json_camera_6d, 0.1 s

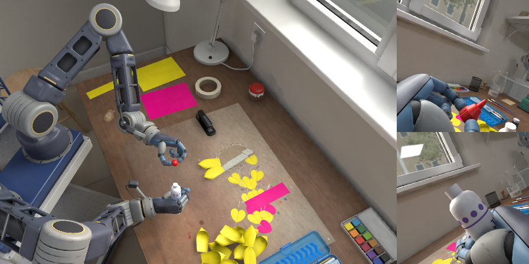R -35 176 1049, 64 -52 57, 76 34 -55, 0, tips 11 47 94, 17 31 64, 5 29 62, -8 24 57. L -68 98 1020, 28 89 -35, -95 31 3, 8, tips 15 -24 91, 15 -52 92, 6 -37 53, -8 -36 47. Camera 1794, 0 -61 -79
{"right": {"position": [-0.035, 0.176, 1.049], "rotation": [-0.098, -0.786, -0.611, 0.761, 0.336, -0.554], "gripper": 0.000, "thumb": [0.011, 0.047, 0.094], "index": [0.017, 0.031, 0.064], "middle": [0.005, 0.029, 0.062], "ring": [-0.008, 0.024, 0.057]}, "left": {"position": [-0.068, 0.098, 1.020], "rotation": [-0.137, -0.327, -0.935, -0.951, 0.306, 0.032], "gripper": 0.008, "thumb": [0.015, -0.024, 0.091], "index": [0.015, -0.052, 0.092], "middle": [0.006, -0.037, 0.053], "ring": [-0.008, -0.036, 0.047]}}

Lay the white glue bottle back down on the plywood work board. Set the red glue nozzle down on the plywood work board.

{"right": {"position": [-0.040, 0.185, 1.047], "rotation": [-0.067, -0.862, -0.502, 0.810, 0.247, -0.532], "gripper": 0.000, "thumb": [0.014, 0.063, 0.084], "index": [0.017, 0.029, 0.058], "middle": [0.005, 0.029, 0.057], "ring": [-0.008, 0.025, 0.055]}, "left": {"position": [-0.070, 0.098, 1.035], "rotation": [-0.201, -0.208, -0.957, -0.953, 0.267, 0.142], "gripper": 0.000, "thumb": [0.015, -0.033, 0.087], "index": [0.017, -0.042, 0.086], "middle": [0.006, -0.037, 0.053], "ring": [-0.008, -0.036, 0.047]}}
